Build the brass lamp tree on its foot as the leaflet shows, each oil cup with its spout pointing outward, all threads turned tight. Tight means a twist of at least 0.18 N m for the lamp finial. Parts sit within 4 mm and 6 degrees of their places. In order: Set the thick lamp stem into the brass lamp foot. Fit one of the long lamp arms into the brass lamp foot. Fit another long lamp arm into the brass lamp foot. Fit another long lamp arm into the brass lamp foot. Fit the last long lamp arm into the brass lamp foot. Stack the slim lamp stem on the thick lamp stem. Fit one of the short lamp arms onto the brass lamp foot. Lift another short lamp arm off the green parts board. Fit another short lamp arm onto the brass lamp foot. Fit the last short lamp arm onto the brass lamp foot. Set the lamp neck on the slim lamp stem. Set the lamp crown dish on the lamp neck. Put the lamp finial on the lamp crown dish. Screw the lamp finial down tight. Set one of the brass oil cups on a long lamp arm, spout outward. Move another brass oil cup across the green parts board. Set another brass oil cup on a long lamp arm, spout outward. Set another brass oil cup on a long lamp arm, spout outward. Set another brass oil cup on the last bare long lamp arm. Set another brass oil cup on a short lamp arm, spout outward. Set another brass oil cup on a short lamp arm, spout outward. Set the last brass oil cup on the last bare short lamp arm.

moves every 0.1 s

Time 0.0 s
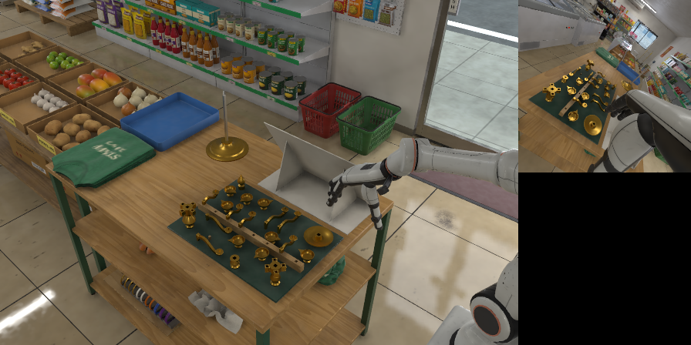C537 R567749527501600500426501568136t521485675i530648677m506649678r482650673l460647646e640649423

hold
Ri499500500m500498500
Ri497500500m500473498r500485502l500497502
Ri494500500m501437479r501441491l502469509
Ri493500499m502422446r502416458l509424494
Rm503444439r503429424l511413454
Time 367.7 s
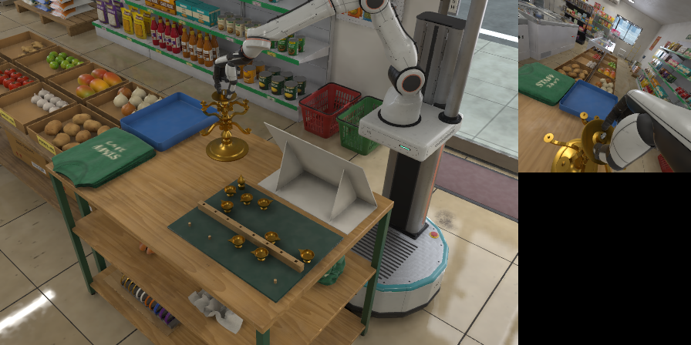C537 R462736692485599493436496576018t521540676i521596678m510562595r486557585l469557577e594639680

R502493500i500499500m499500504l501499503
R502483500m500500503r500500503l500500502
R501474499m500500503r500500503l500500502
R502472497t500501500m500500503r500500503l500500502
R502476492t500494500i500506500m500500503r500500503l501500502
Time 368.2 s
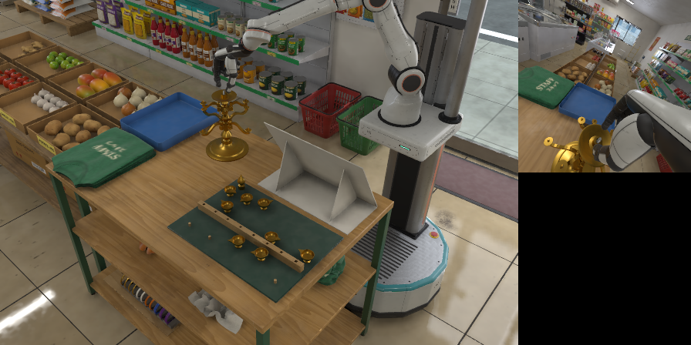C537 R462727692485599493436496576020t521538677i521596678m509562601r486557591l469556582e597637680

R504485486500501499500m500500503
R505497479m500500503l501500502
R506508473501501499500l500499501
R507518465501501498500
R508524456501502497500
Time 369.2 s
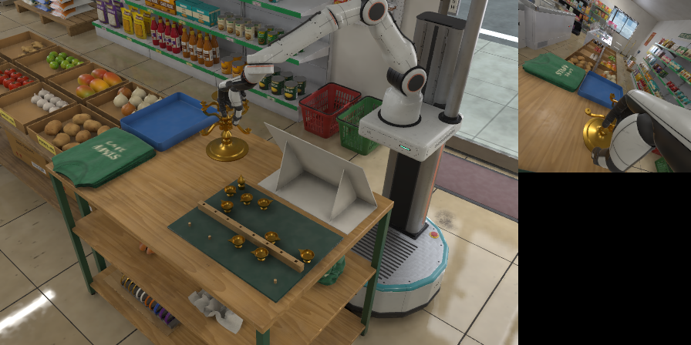C537 R469743651492600498442497581029t521532677i522602678m509562605r486557594l469555584e588645664

R512531453501502497500
R513530457501502496500
R512526466500502497500
R511526473500502498500
R511529478500502498500
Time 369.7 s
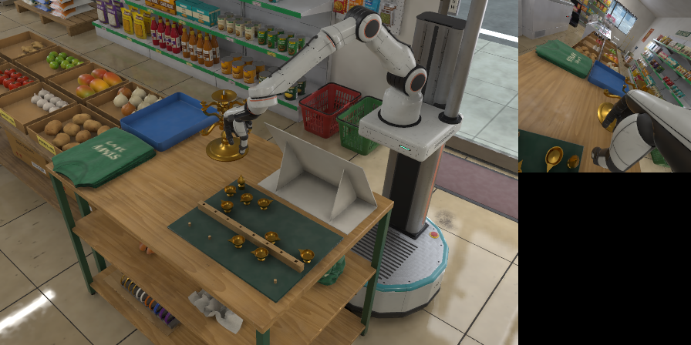C537 R475760630497600500446498584029t521532677i522602678m509562605r486557594l469555584e582654652

R510533481500501498500
R508533487
R506530493499500499500
R503524497
R501516500
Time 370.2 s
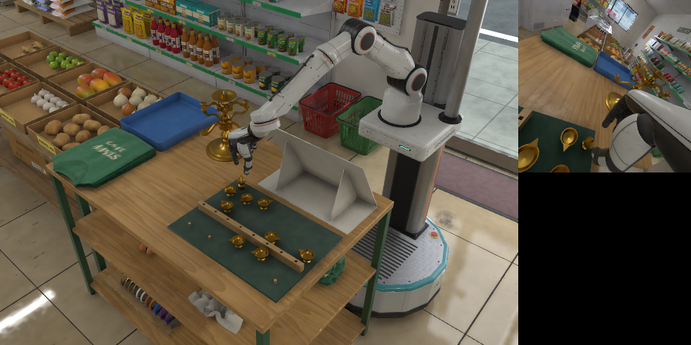C537 R479777624500600501447499585029t521532677i522602678m509562605r486557594l469555584e578662646

hold
R501500501
hold
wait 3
R500499501
hold
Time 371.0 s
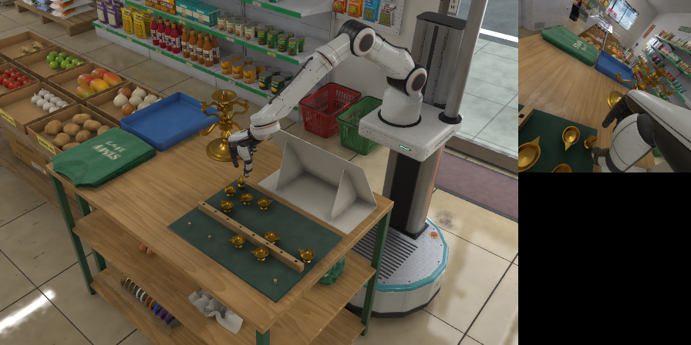C537 R478778624500600500447500585029t521532677i522602678m509562605r486557594l469555584e577662646

hold
R501499501
hold
R501501501t501502500i500497500
R501509500t501503500l501500500
R500518500t501507499i501493499m500500497r500500497l501501498
R500522500500500501500t500501500i500499500m500500501r500499500l501500500
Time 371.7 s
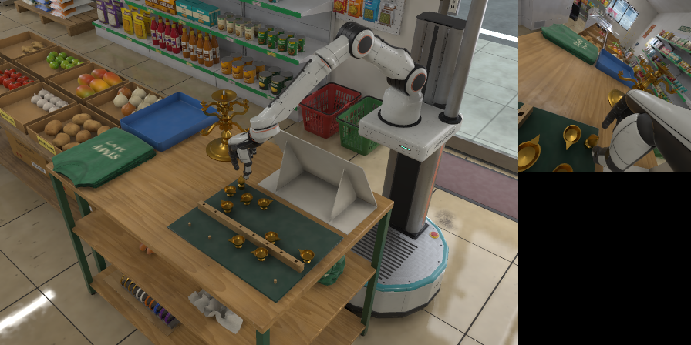C537 R478783624500600500447500585024t522535676i522599678m509562604r486557593l470556584e576664645

R500523500t500504499i500495499m500500499r500500499l500500499
R501518500t499498501i499502501m500500502r500500502l500500502
R501512501t499500500i499499500l500500501
R500505501t500502501i500497501
R500502501t500505500i500495500
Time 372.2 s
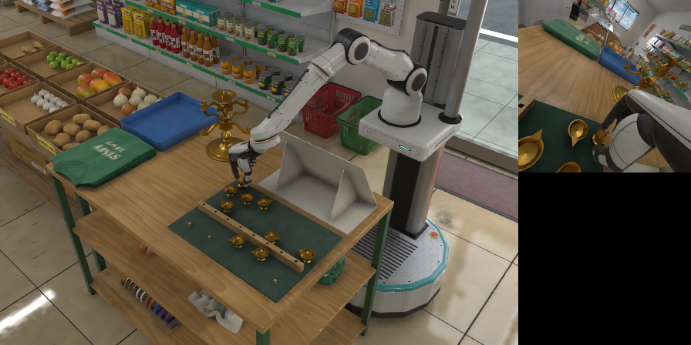C537 R478792624499600500447499585021t521536676i521597678m509561605r486557594l470556585e574669643

Ri500495500
Rt500505500i500494500
Rt500499500i500494500
Rt500499500i500494500
Rt500503499i500496499
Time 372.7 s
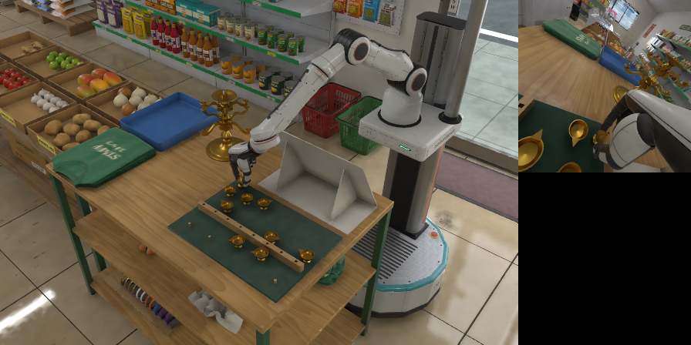C537 R478792624499600500447499585015t521539677i522589679m509562605r486557594l470556585e574669643

R501499500t501510498i501493498m500500498r500500497l500500498
Rt501515497i501490497m500499495r500500496l501500496
Ri502488496r500500496l501501496
Rt501514497i502487496m500500495r500500496l501501496
Rm500500495r500500496l501501496
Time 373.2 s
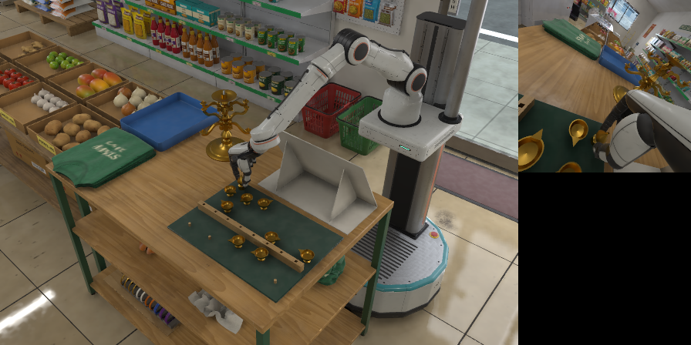C537 R478792624499600500447499585012t522541677i522588678m509561599r486557589l470556580e574669643

R501497501r500500496
R501489501m500500496r500501496l500501497
R501479501m500500496r500501496l500501497
R499466503
R498458507m500500496r499501496l500501497
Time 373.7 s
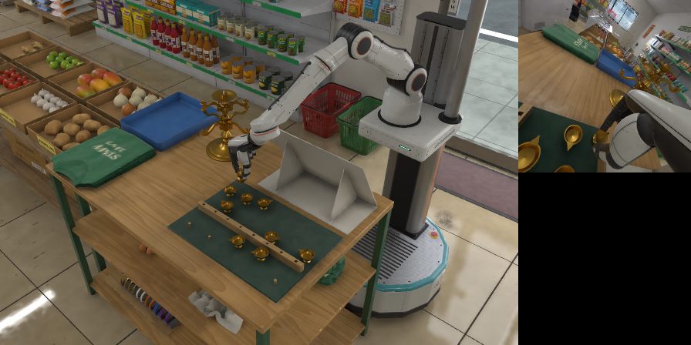C537 R477781624499600500447499584012t522541677i522588678m510561593r486558583l470558575e576665645

R496456512
R494459518m500501497r499502498l500501498
R490459525
R486457532m499502498r500502499l500501499
R484455537
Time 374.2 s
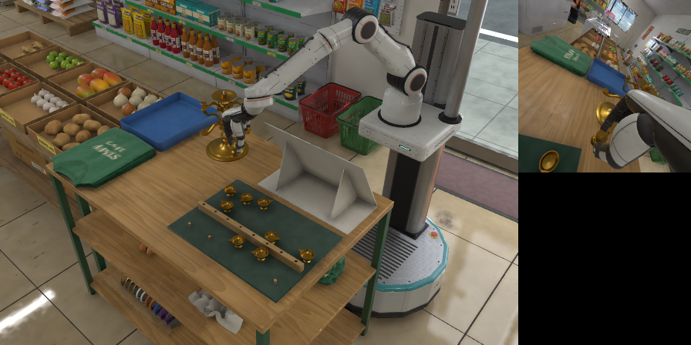C537 R472759637499600500447499585013t522541677i522589678m509563589r486560580l469559572e580655653

R484454539
R484452540
R485453540
R487456541
R489458541
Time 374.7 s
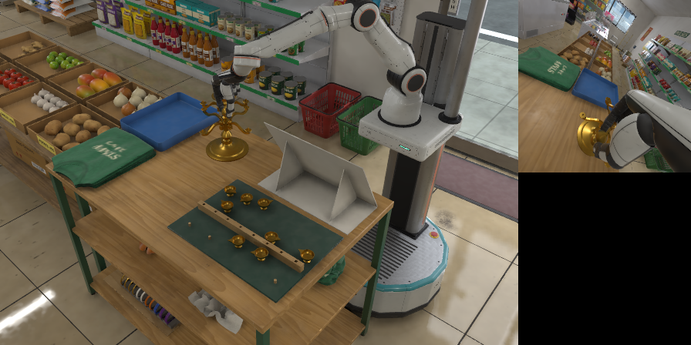C537 R464734660500600500447500585013t522541677i522589678m509564589r486560580l469560572e583649664

R492461540
R494463541
R498466542
R500469541
R501476537
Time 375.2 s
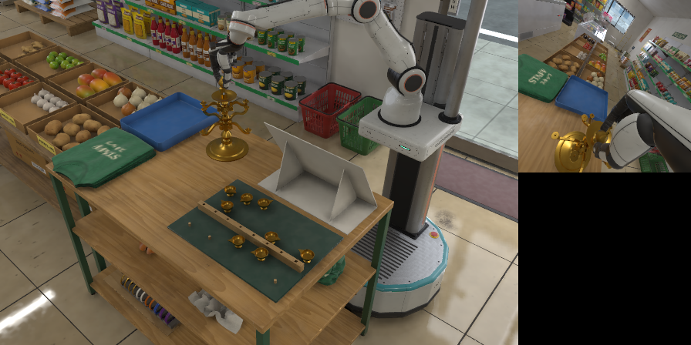C537 R461716682500600500447500585013t522541677i522589678m509564589r486560580l469560572e586645673

R502484532
R502495525
R502504519
R502513511
R501516504
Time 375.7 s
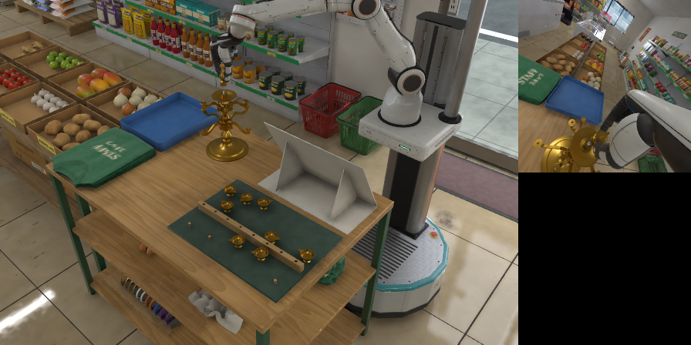C537 R462718693500600500447500585013t522541677i522589678m509564589r486560580l469560572e587643678

R501509501
hold
R502497500500499501500
hold
hold
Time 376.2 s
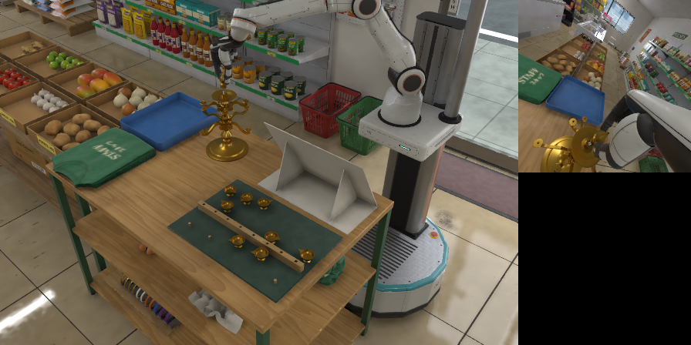C537 R461720693499600500446499584013t522541677i522589678m509564589r486560580l469560572e587643678

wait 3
R502498500
hold
hold
R502499499
R502501499
R501503500
R501504500
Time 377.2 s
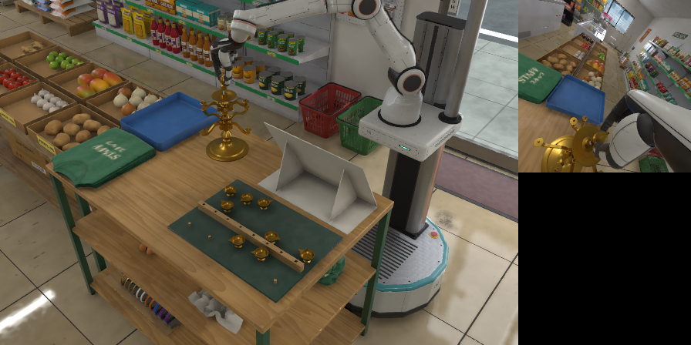C537 R462722693499600500446499584013t522541677i522589678m509564589r486560580l469560572e587643678

R501503500
R502503500
R502503500
R502503500
R502503500
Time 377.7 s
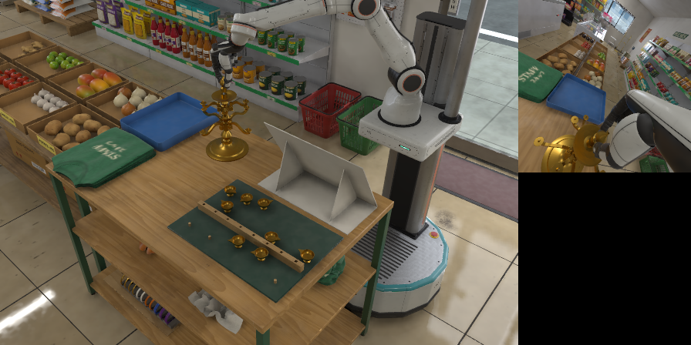C537 R462724692499600500446499584013t522541677i522589678m509564589r486560580l469560572e587643678

R502503500
R501502500
R501502500
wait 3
Rt501505499i501495499m500500502r500500501l500500501
Rt500496500i500504500m500500503r500499503l500499502
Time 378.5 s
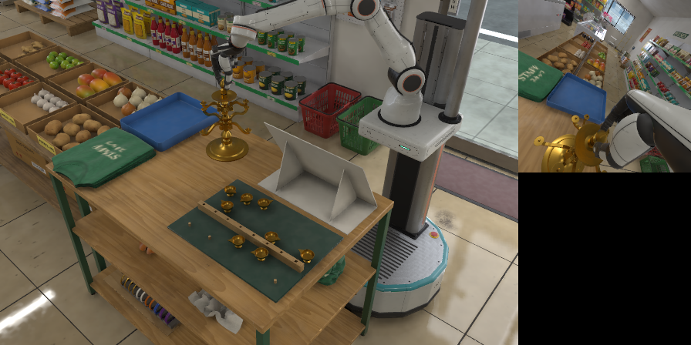C537 R461726693499600500446499584013t522542677i522589678m509564589r486560580l469560572e586644678

Rt498495500i502504500m500499504r500499504l501499503
Rt491497500i508502500m500499504r500499504l501499503
Rt484503500i515497500m500500503
Rt481509500i517492500m500500503r500500502l500500502
Rt487510500i512491500r500500502
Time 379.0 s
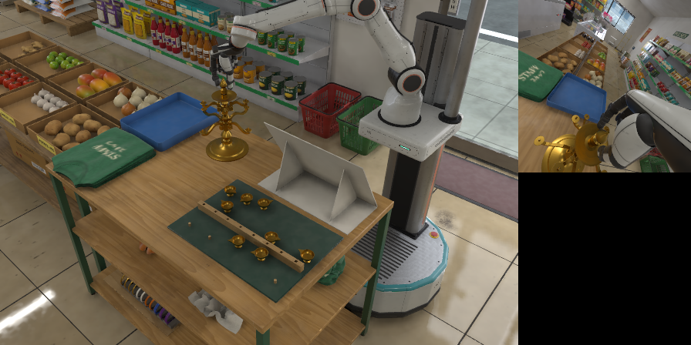C537 R462726692499600500446499584014t506541677i537590679m509563595r486559585l469558576e586644678

Rt497510500i503490499m500500502l501500502
Rt506511499i496489498r500500502
Rt509512499i493488497m500500501
Rt510507500i495492498m500500501
Rt510506500i495493498
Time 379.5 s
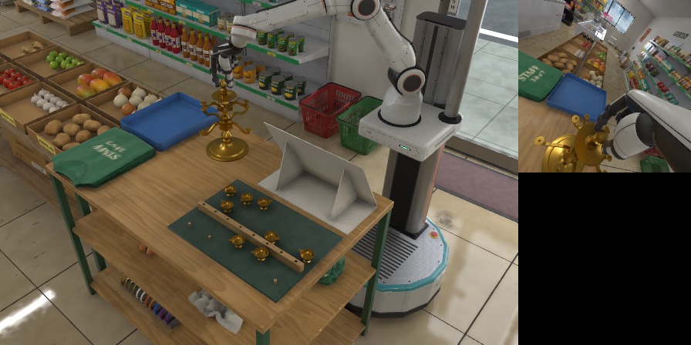C537 R461726692499600500446499584001t503550677i539581679m509563597r486559587l469558578e586644678

Rt511505499i494494497m500500501
Rt512505498i493494496r500499501l500499501
Rt513506497i492494496
R502499500t514507498i492493497
Rt513508497i492492497
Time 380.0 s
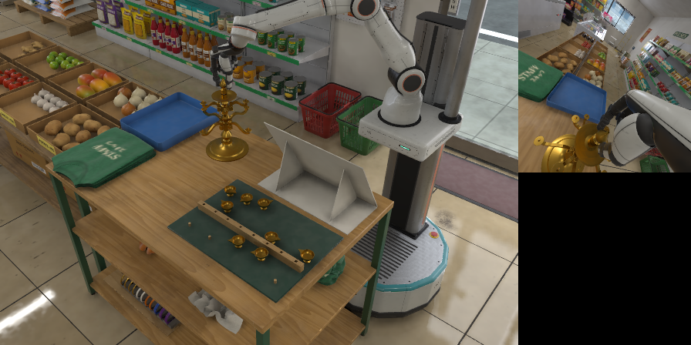C537 R462726693499600500446499584009t512544677i531587678m509563598r486558588l469557579e586644678

Rt512510497i493491497m500500501
Rt510511497i495490497
Rt504499500i496501500
Rt502496500i499504500
Rt500495500i500504500
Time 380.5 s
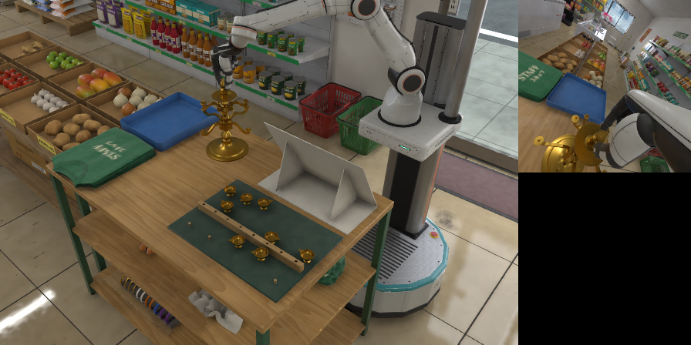C537 R462726693499600500446499584015t521541677i522591679m509563598r486558588l469557579e586644678

Rt495497500i506502500
Rt487502500i513498500
Rt482507500i517494500
Rt484510500i515491500
Rt493510499i507491499
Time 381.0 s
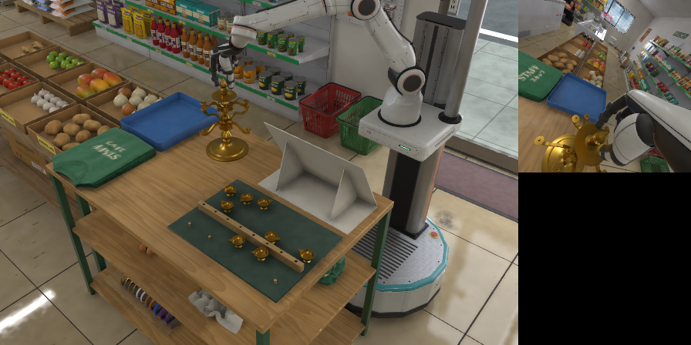C537 R462726692499600500446499584010t503543677i540588679m509563599r486558588l469557579e586644678

Rt502511499i498490498
Rt508512499i493488497
Rt510507500i494491498
Ri495493498
Rt511505499i495493497
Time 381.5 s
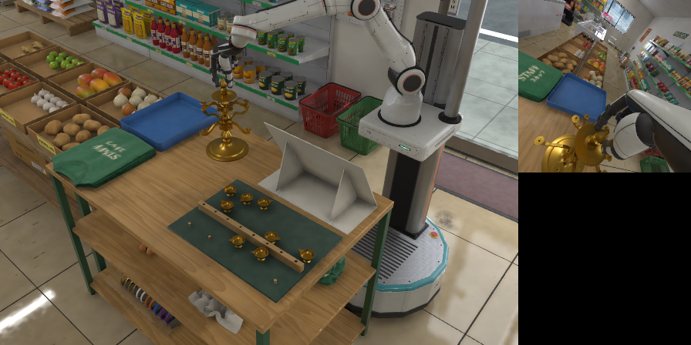C537 R462726693499600500446499584001t504550677i539582679m509563599r486558588l469557579e586644678

Rt511505499i493494497
Rt513505498i492494496
Rt513506498i491493497
Rt514507498i492492497
Rt513509497i493491497
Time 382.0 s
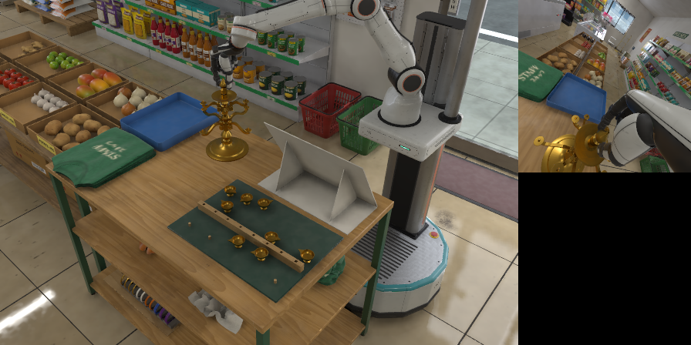C537 R461726693499600500446499584010t513544677i529588679m509563599r486558588l469557579e586644678

Rt512511497i495490497
Rt505499500i495500500
Rt503497500i498503500
Rt501495500i499504500
Rt497497499i503503499
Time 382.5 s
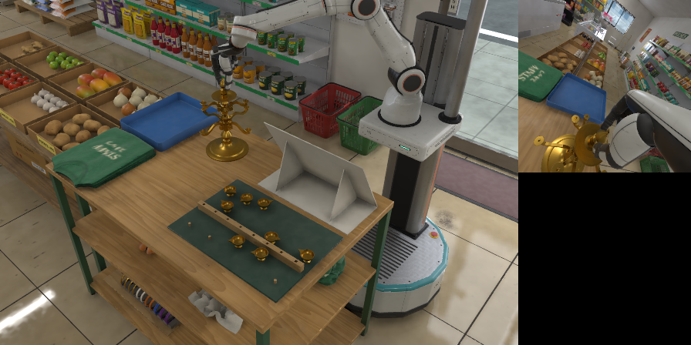C537 R462726693499600500446499584017t522539677i522592679m509563599r486558588l469557579e586644678

Rt490500500i510500500
Rt483505500i516495500
Rt482509500i517491500
Rt489510499i510491499
Rt499510500i501491499
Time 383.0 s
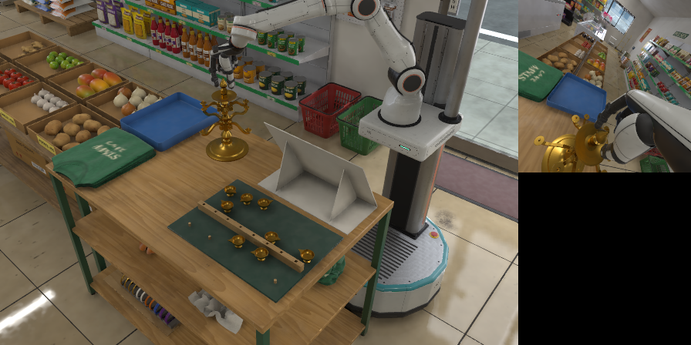C537 R462726692499600500446499584007t501546677i542585678m509563599r486558588l469557579e586644678

Rt507511499i495489498
Rt509511499i493489497
Rt510506500i495492498
Ri495493497
Rt511505499i494493497
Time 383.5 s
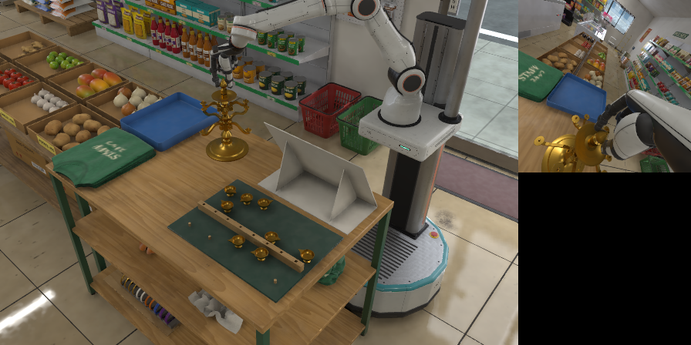C537 R462726692499600500446499584002t504549677i539582679m509563599r486558588l469557579e586644678

Rt512505498i492494496
Rt513506498i491493497
Rt514507498i492492497
Rt513508497i492491497
Rt512510497i494490497
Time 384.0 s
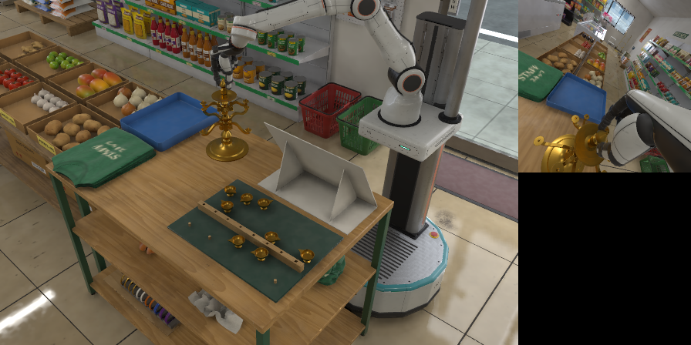C537 R462726693499600500446499584011t515543677i527588679m509563599r486558588l469557579e586644678

Rt510511497i496490497
Rt504498500i498502500
Rt502496500i499505500
Rt500496500i501504500
R501499500t493498500i507502500
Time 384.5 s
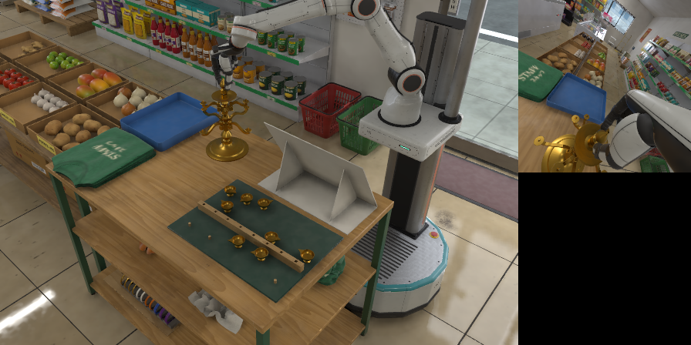C537 R462726692499600500446499584018t521539677i522593679m509563599r486558588l469557579e586644678

Rt485503500i514497500
Rt481508500i517492500
Rt486510499i513490499
Rt495510499i505491499
Rt504511499i497490498
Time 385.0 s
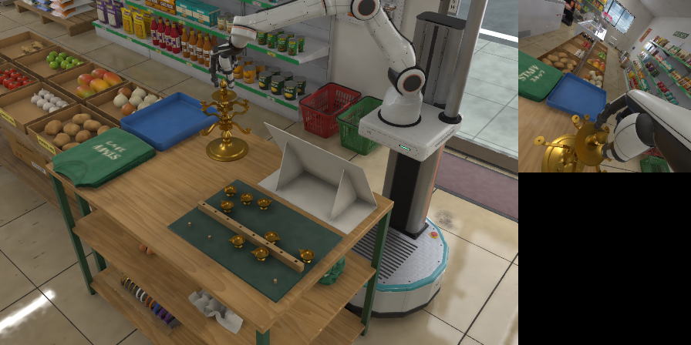C537 R461726693499600500446499584004t501548677i542583678m509563599r486558588l469557579e586644678

Rt508511499i493489497
Rt510507500i494492498
Rt510506500i495493498
Rt511505499i495493497
Rt511505499i493494497
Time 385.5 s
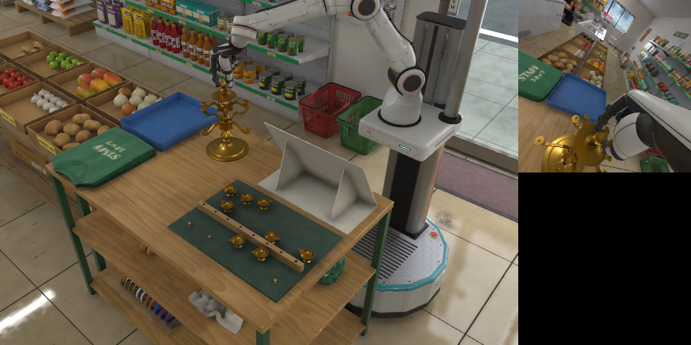C537 R462726693499600500446499584003t505549677i538583679m509563599r486558588l469557579e586644678

Rt513506498i492494497
Rt514507498i492493497
Rt514508497i492492496
Rt513510497i493491497
Rt511511497i494490497
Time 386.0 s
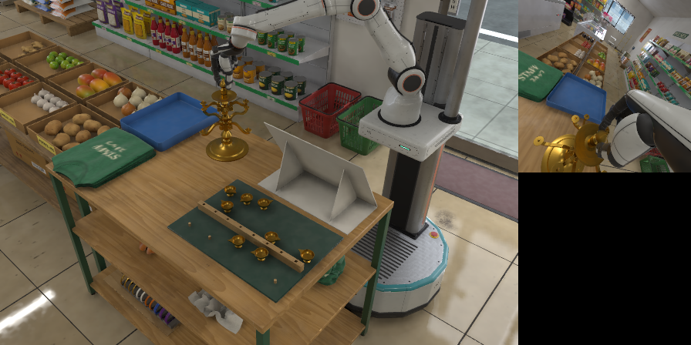C537 R462726693499600500446499584012t517542677i526588678m509563599r486558588l469557579e586644678

Rt505499500i496501500
Rt502496500i498503500
Rt501495500i500505500
Rt496497500i504503500
Rt488501500i511500500
